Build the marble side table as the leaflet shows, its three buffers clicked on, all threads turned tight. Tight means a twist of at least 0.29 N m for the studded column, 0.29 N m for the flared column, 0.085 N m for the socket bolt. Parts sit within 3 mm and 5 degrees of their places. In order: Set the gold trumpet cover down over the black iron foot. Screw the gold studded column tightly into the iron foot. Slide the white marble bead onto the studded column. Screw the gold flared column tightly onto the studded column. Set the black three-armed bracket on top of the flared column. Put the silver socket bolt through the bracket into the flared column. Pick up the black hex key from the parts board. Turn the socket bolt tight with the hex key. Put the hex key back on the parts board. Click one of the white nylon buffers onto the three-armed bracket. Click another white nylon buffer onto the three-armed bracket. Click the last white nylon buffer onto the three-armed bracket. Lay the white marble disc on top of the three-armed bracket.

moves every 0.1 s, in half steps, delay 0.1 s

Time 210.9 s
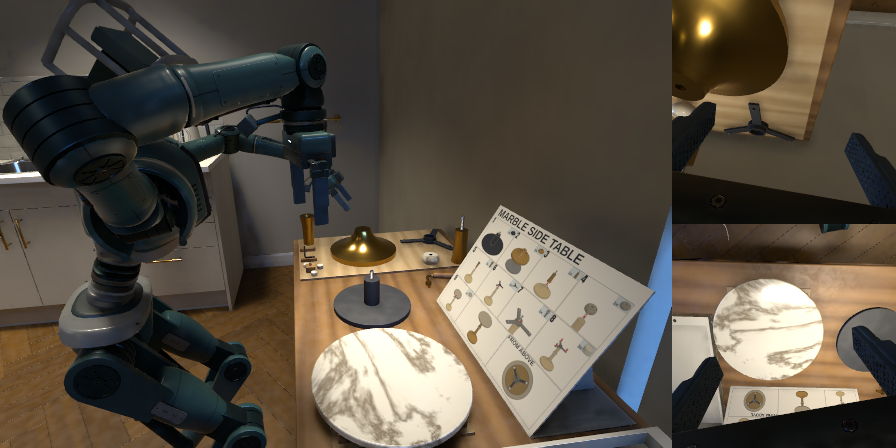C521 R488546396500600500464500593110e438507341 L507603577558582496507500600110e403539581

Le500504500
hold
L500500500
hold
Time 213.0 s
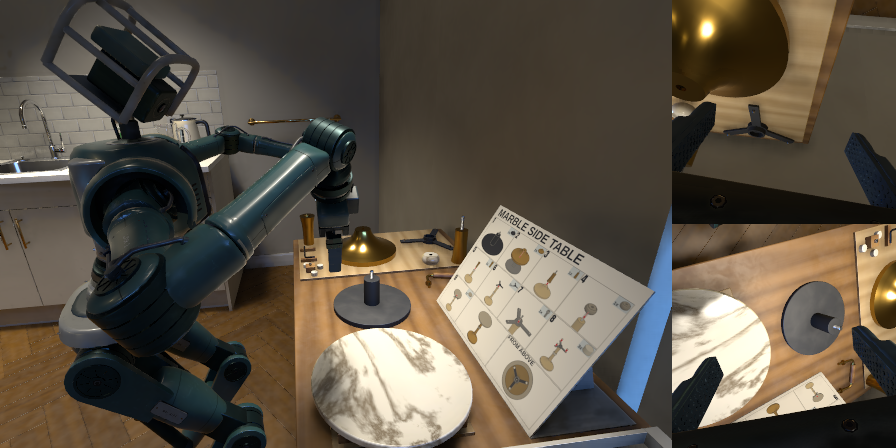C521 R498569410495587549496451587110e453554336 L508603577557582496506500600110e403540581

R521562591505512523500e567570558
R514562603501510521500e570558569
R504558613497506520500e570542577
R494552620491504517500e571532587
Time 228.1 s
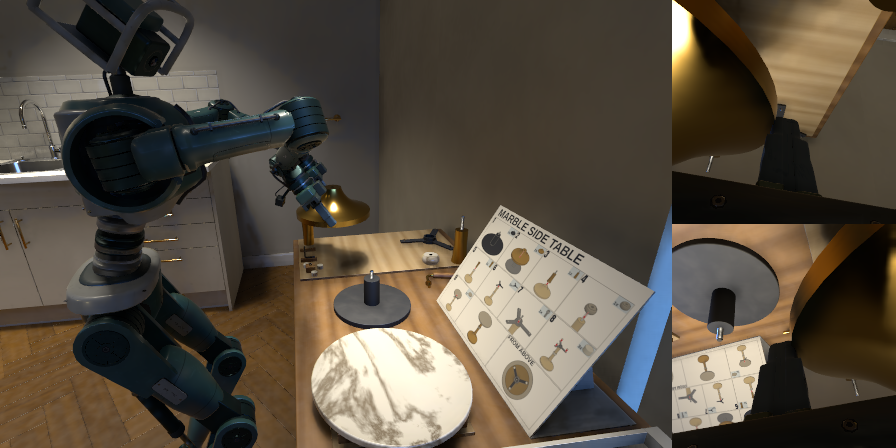C521 R496590494557582493506504600000e484515431 L494590555557582503499497600000e400518585

B502501486
B502501485
B502501484
B502501484
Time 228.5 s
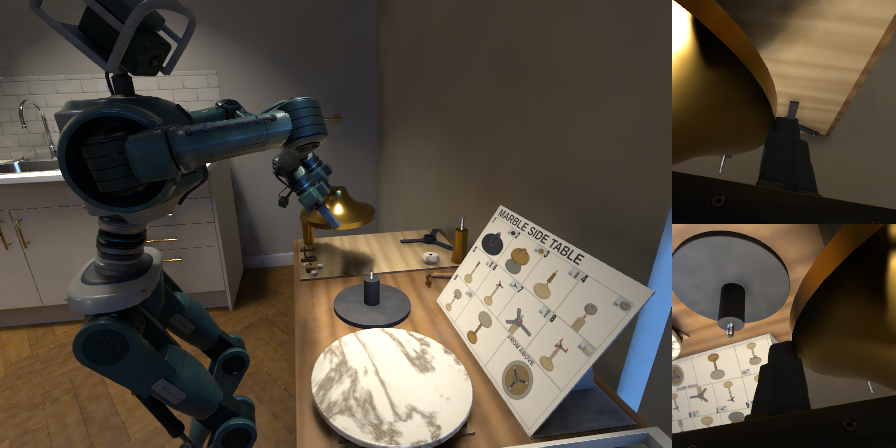C521 R499590489556582490511504599000e483515427 L500590550557582500504497600000e407518584

B502501483
B502502483
B502502483
B502501483
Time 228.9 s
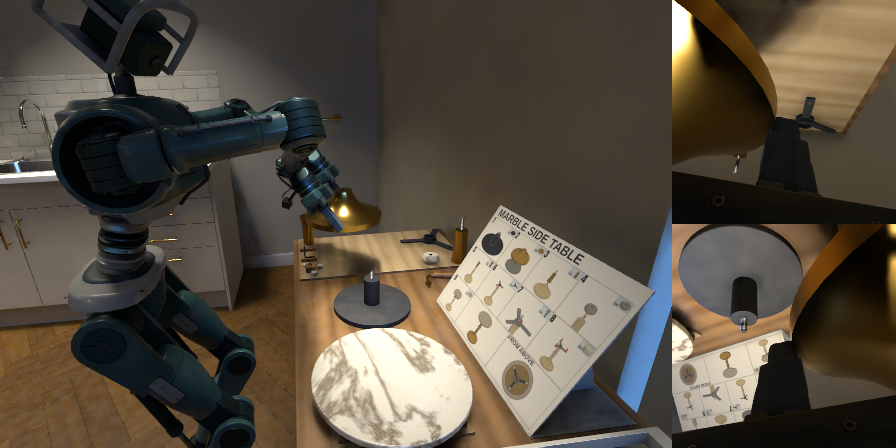C521 R501590484556582487516504599000e483515423 L505590545557582497509497600000e414518584

B502501483
B502501484
B502501484
B502501485
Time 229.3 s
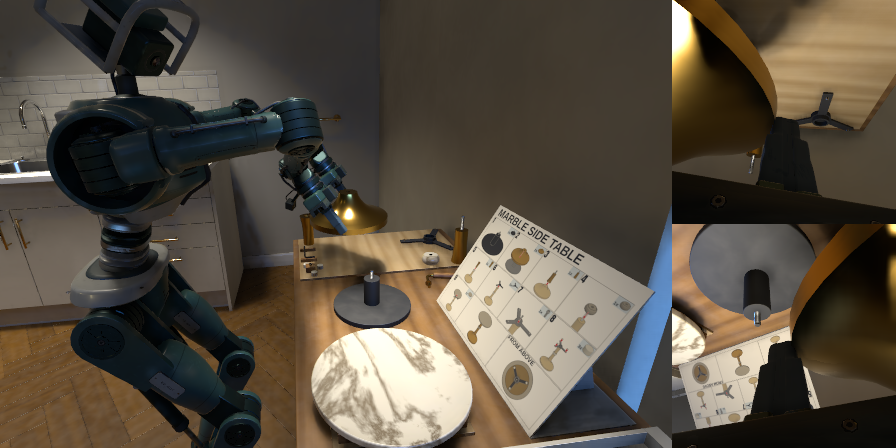C521 R503590478555582485521504598000e482515419 L511590539557582495514497599000e422518583

B502501486
B502501487
B501501488
B501501489
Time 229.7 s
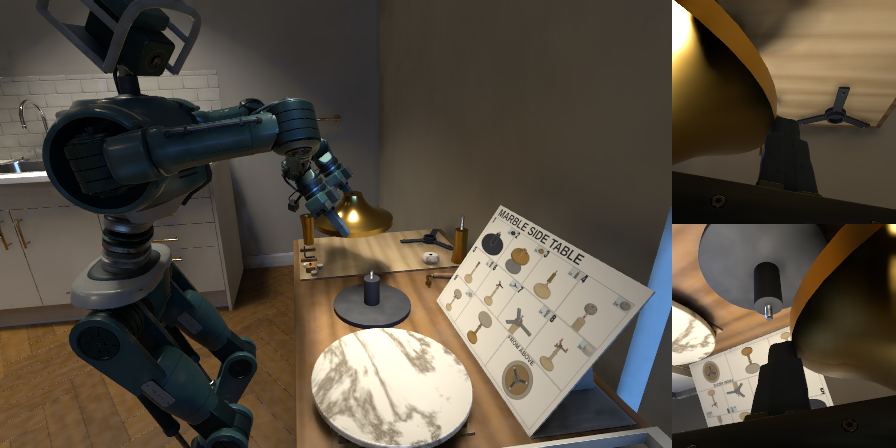C521 R505590474554582482525504597000e481515415 L515590534556582492518497598000e428518582

R497492525 B501501491
B501501493
B501500494
B501500495
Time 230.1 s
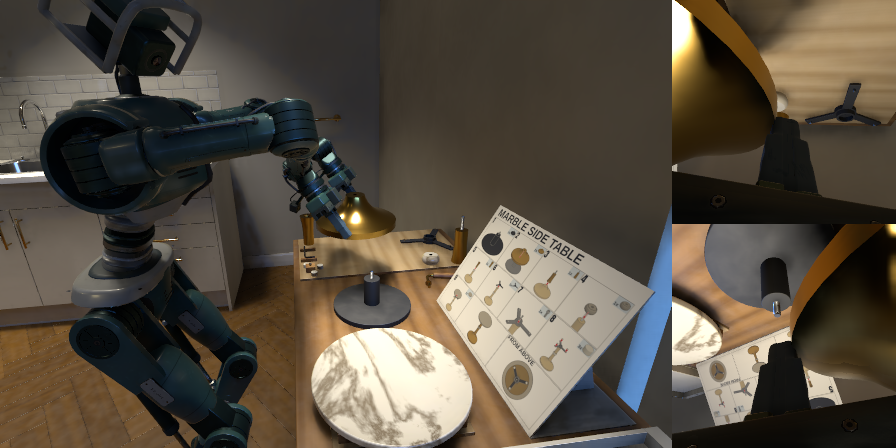C521 R506590471554582481528504596000e480515413 L517590532556582491521497598000e431518581

hold
hold
R498492527509492497500
hold
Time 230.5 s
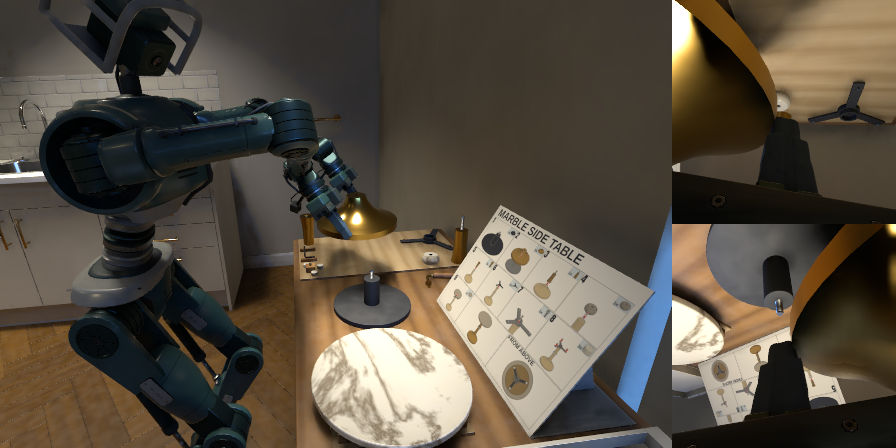C521 R506590471554582481528504596000e480515413 L517590531556582491521497598000e432518581

hold
R501492516 L496496456
R504492504 L498494443
R510492485 L503494425
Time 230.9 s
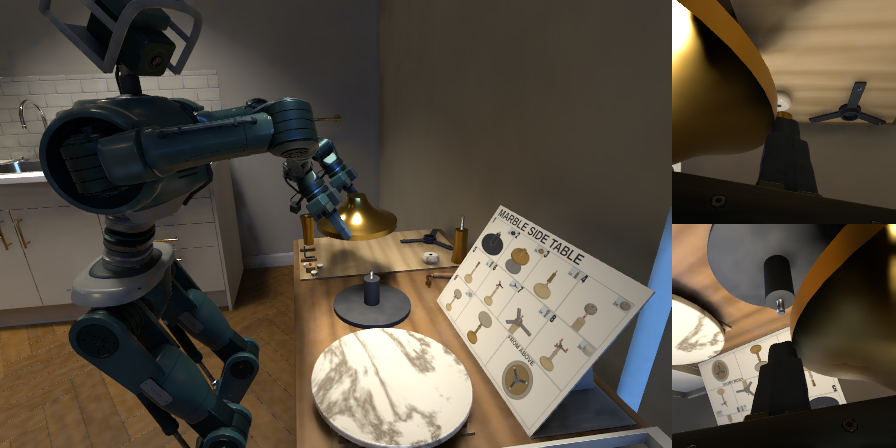C521 R506590469554582481528504596000e480514411 L518590529556582491521497598000e433518580

R512492469 L507496410
R512492461 L509498400
R512494458 L507498398
R515500461 L506502400e549502458
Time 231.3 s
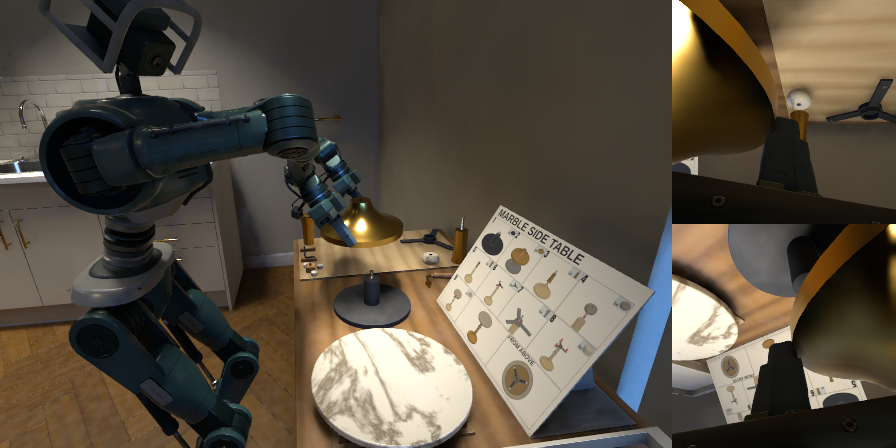C521 R508591457554582481528504596000e481513402 L521590517556582491521497598000e440518575

R515508463 L504512404e549502453
R512518469508492500500 L504522410e545512454
R510526476 L503530414
R512530480 L504534418
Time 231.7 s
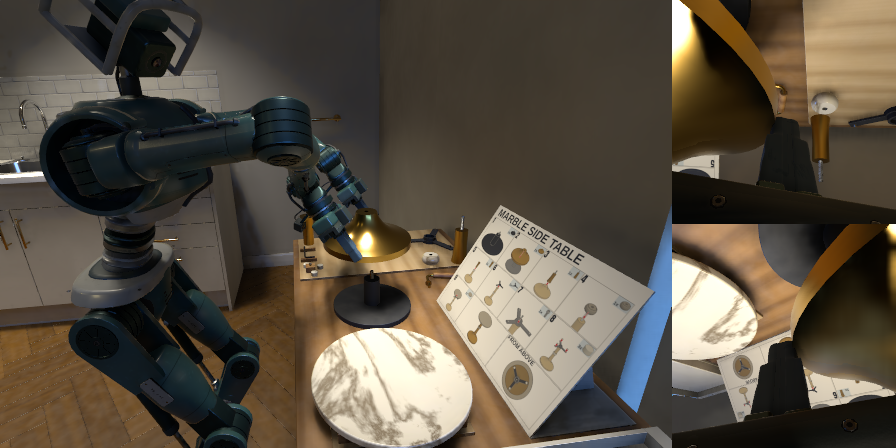C521 R511596443554582481528504596000e480514387 L524595503556582491521496598000e452521564

R510536485 L501540421
R507540493 L498546429
R506548503 L495552441
R504554516 L494558453
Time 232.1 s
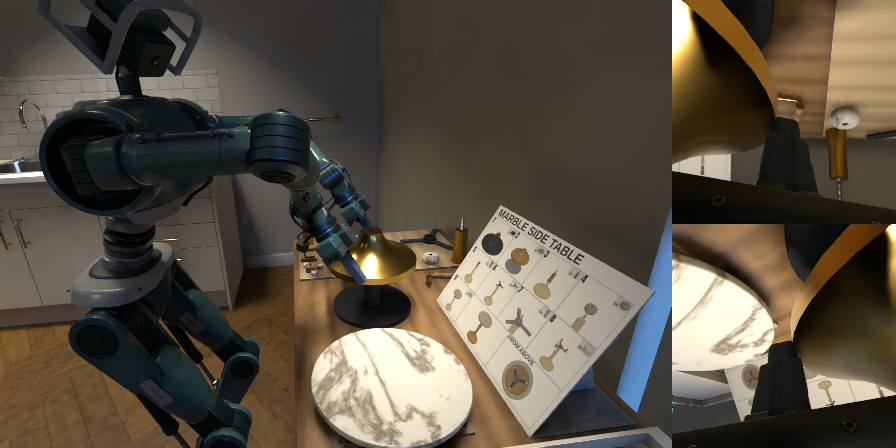C521 R513607435554582481528504596000e480520383 L525606495556582491521496598000e457528557

R504560524 L492564460e510542476
R502560528 L491566464e507540479
R501558530 L491564464e506544477
R501552530 L489556463e505542479
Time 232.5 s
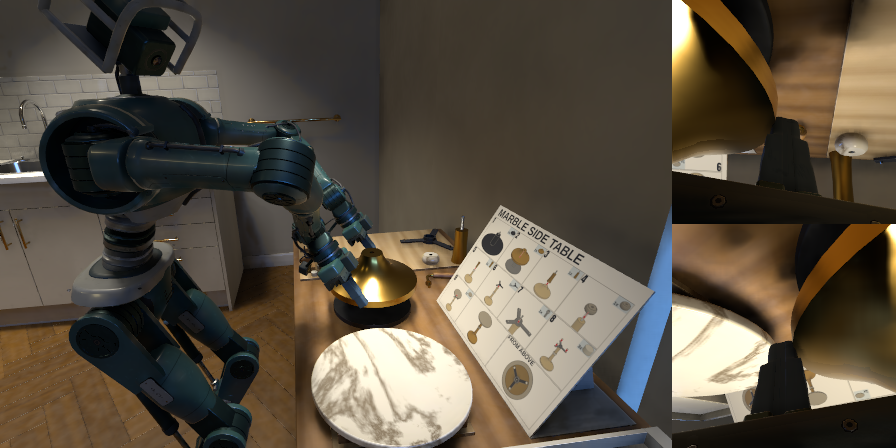C521 R513622434554582481528504596000e480530386 L526621495556582491521496598000e458537553

R504540530 L491544464e502530484
R502528528 L489532463
R501516530510492499500 L489522463
R501508530 L491512464
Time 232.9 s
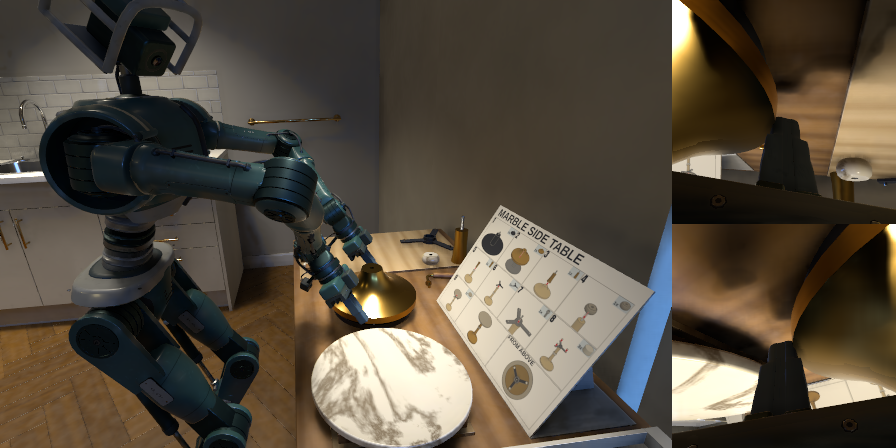C521 R513630434554582481528504596000e480535388 L525629495556582491521496598000e458542552

R502502531509492497500 L492506463
hold
hold
R502492528
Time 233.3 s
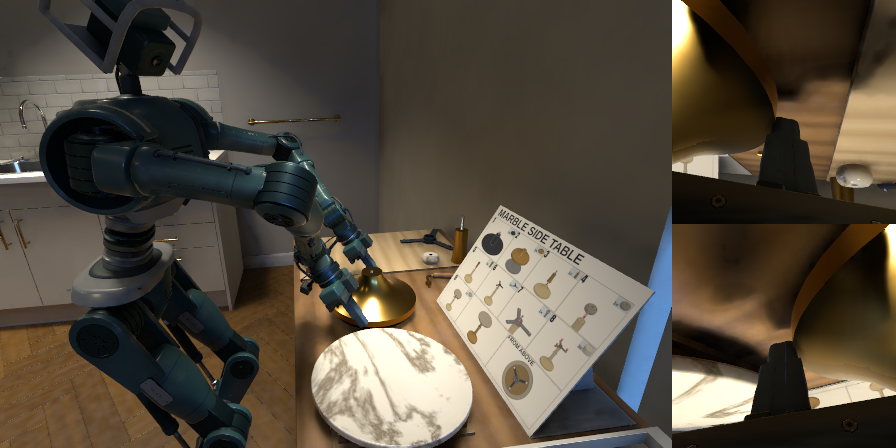C521 R513632434554582481528503596000e480537388 L526631495557582491521496598000e458544551

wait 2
R502496528 L489500463
R502500528 L489506463
R501508530 L491512462
R501512530 L491516462
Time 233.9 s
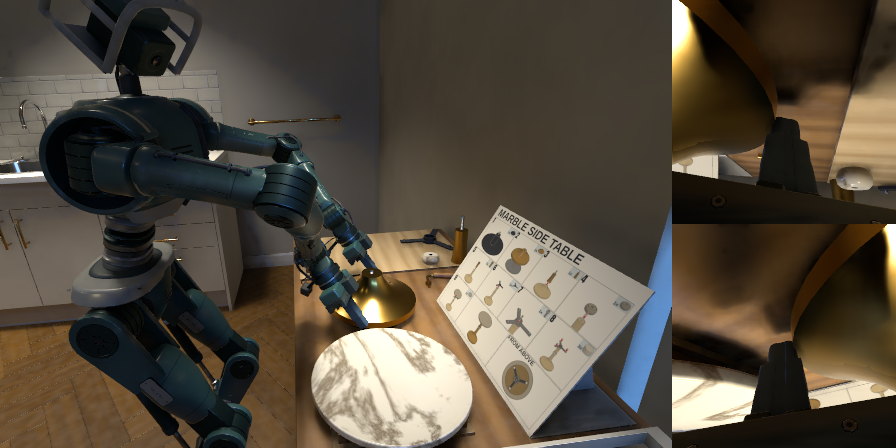C521 R513634434554582481528503596000e480538389 L525633495556582491521496598000e458545550

R502508528 L491512462
R504502530 L491508462
R501498530
R501498530
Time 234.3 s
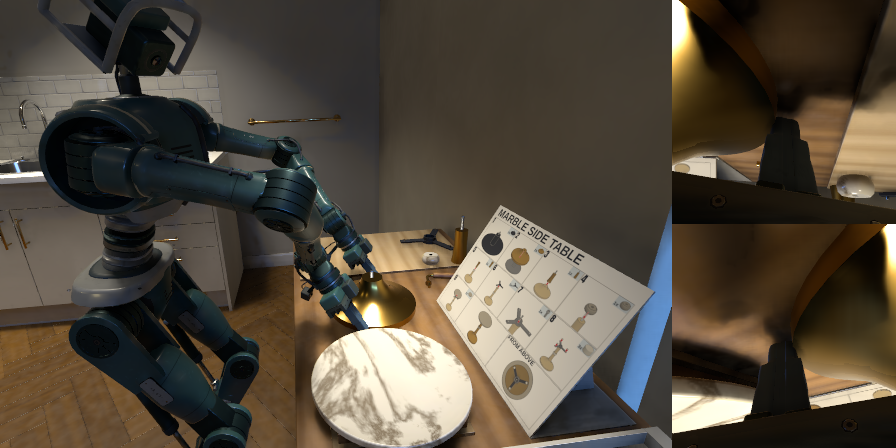C521 R513636434555582481528503596000e479540389 L526635495557582491521496598000e458547550

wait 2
R500498525 L491500467
R498498521 L492500472
R497498511 L493500479
R494498503 L495500489
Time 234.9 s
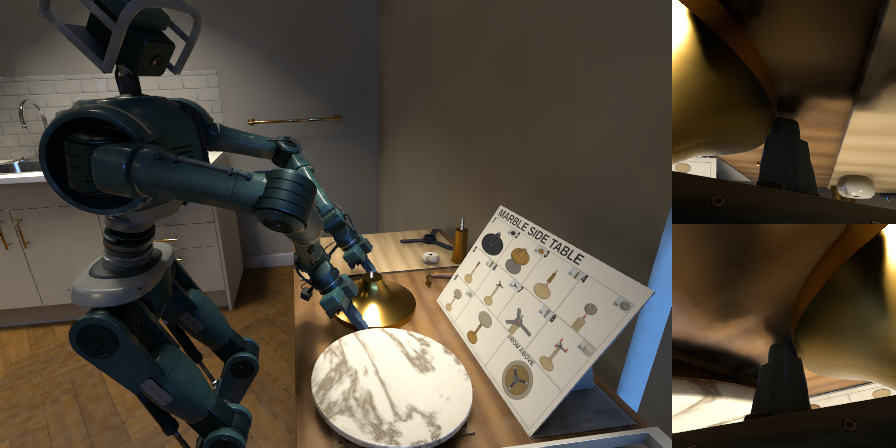C521 R513636434555582482527502596000e479540388 L526635495556582490522497598000e457547550

R496498496 L497498497
R496496490 L500496506
R496486487 L503488509
R499472490 L501478510
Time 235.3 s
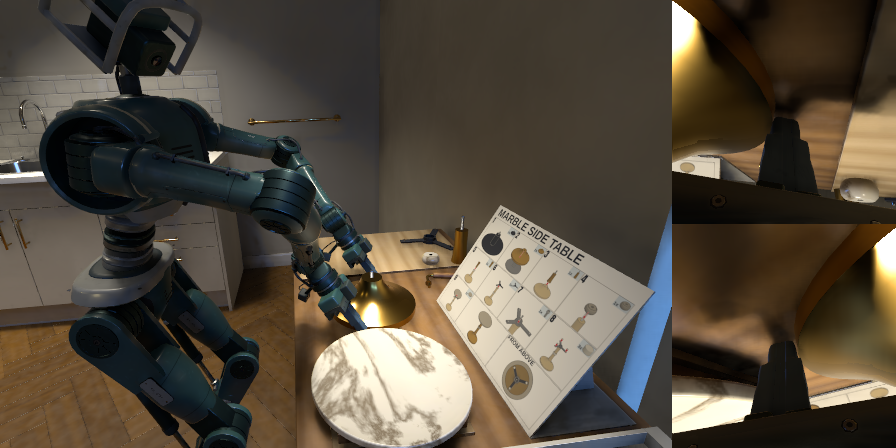C521 R512635433556582486525500597000e479539386 L525635495556582486524500597000e457547551

R500450494 L498462510499498501500e501466516
R499432496 L497448514499494501500
R497418491 L490442532497484506500
R495410486 L482444553496474510540
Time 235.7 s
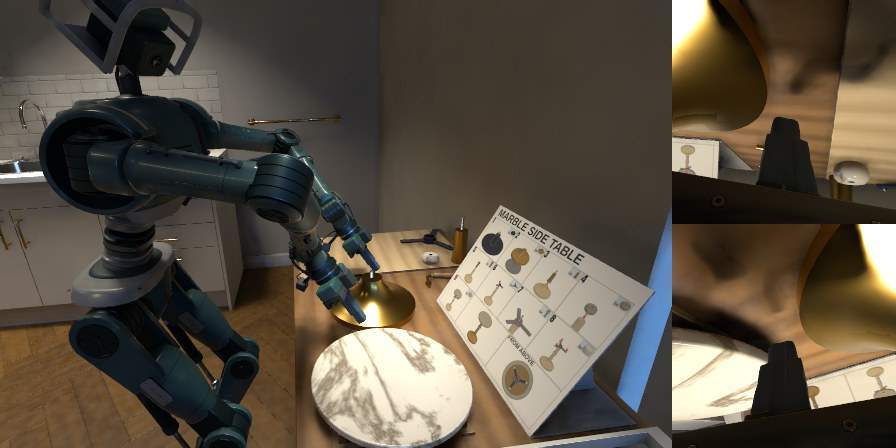C521 R512622431556582486524500597000e479528379 L525625499555582487521501598000e455538557

R488408473 L475444572494462511540
R479414459e477434447 L469448583493456513540e464462552
R473424446e468444439 L467448590491454514540e461462552
R471436444e459476423 L467448590493452515540e460464547
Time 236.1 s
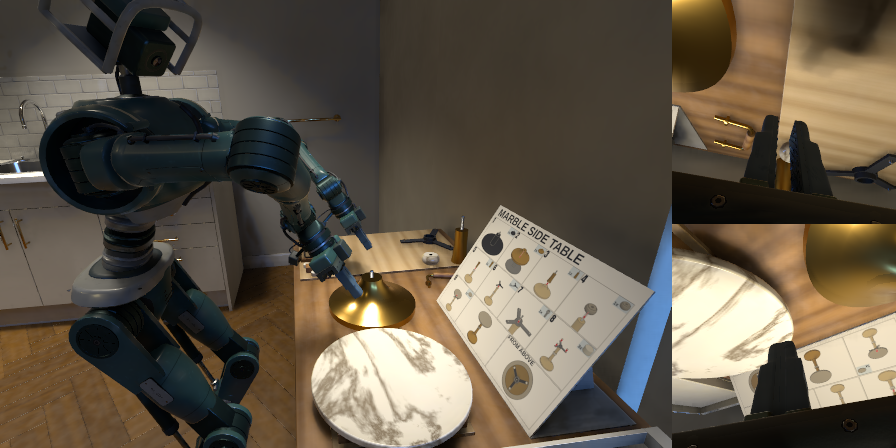C521 R508602424556582487524499597000e473514367 L519613515550587499491507599021e447530569

R478454454e461494434 L467448590493452515540e456468540
R484470469 L466450589493452515500e454470542
R492486486 L466450589493452515500
L466448589491452514500
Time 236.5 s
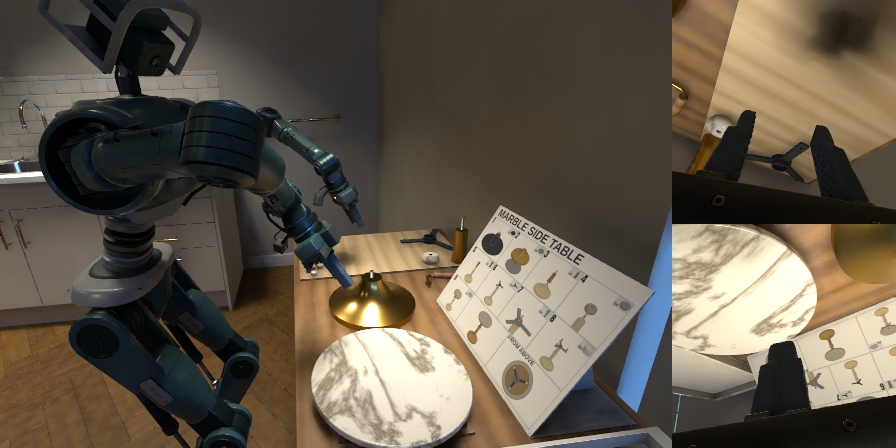C521 R504593415556582487524499597000e467512357 L511601535538592510455509589057e437523578

L465448590493452515500
L463448589493452515500
L465448587493452515500
L466448586493454515500e463478516
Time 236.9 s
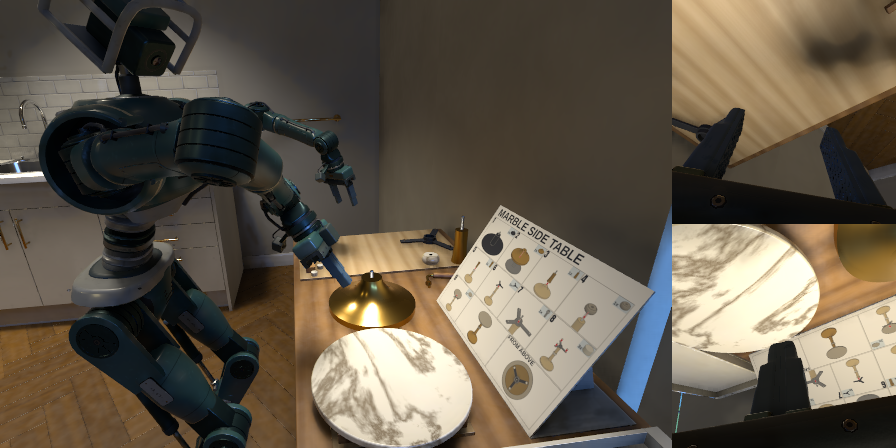C521 R504593415556582486524500597000e467512357 L503590554523596515426507566065e426520584

L466450583494454514500
L469456572494458511500
L477468553496470510500
L485478537498482507500
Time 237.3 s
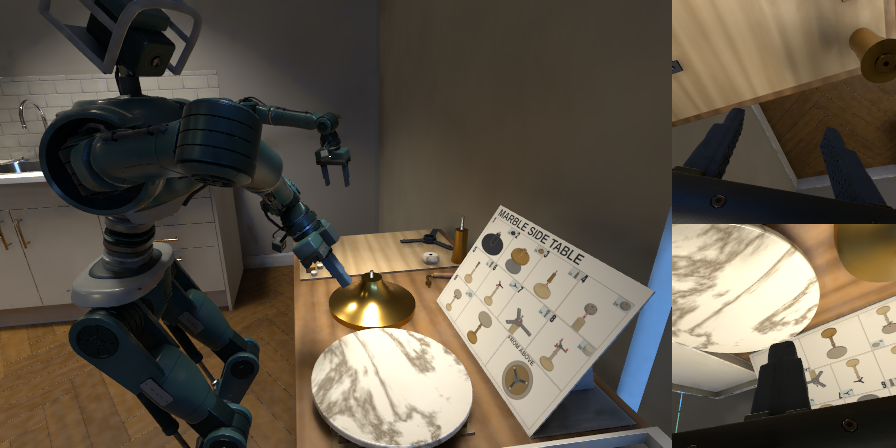C521 R504593415556582486524500597000e467513357 L496579571509598515408502538065e420517586

L494490517500490503500
hold
L500500500
hold
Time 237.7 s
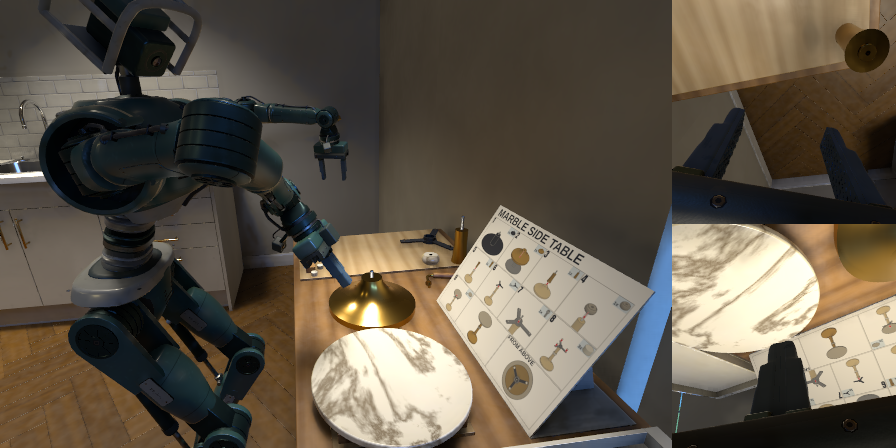C521 R504593415556582486524500597000e467513357 L495577574505599515405500532065e420517586

hold
B499502496
B498504488
B497507479
B495510470
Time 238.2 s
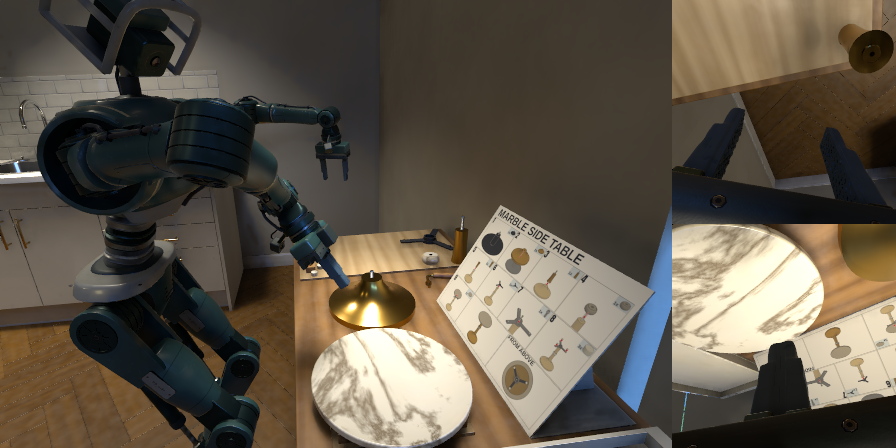C521 R501593413555582484528500596000e463513356 L498577572506599515407500536065e423517587

B494514462
B493516455
B492519448
B491521442
